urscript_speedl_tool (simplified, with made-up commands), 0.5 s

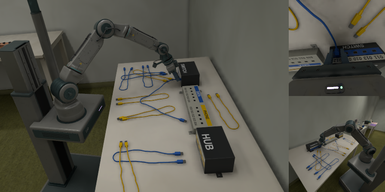R 146 764 1376, 41 91 -1, 1 0 100, 23. Base. Camera 816, -4 54 84, 100 8 0

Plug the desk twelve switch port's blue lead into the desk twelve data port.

speedl(in_tool([-0.014, -0.067, -0.134, -0.11, 0.16, -0.30]), a=5)
rq_move(186)
set_base([0.000, 0.000, 0.002])
